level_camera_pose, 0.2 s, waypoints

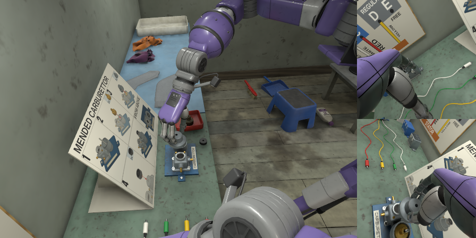R -33 485 490, 0 100 0, -62 0 -78, 29, tips 15 24 124, 24 67 125, 6 69 126, -10 42 56. L -40 422 110, 0 100 0, 100 0 2, 96, tips 15 12 123, 21 -106 124, 4 -106 125, -13 -107 122. Camera 623, -4 65 76, 100 6 0
R492621372500600500438500422029t500500500i500500500m500500500r500500500 L490606277500600500600500502096t500500500i500500500m500500500r500500500

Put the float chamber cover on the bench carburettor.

R493622381500600500449500414014t501514497i499494499m500491497
